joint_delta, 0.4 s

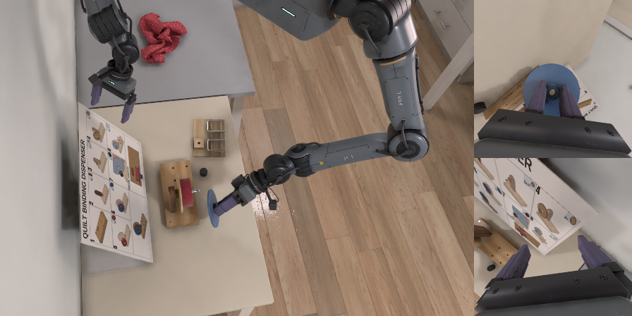R joints 79 57 -114 121 -48 -43 -51, 428 -260 232, 42 -2 -91, 19 -98 11, 94. L joints 0 43 -62 98 23 -18 -22, 405 152 98, 75 -34 -56, 65 29 70, 28. Torso joints 711. Base. Camera 836 432 1299, -43 -25 -87, -63 77 9

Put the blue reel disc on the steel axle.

L455460522488526574611472 B500500500
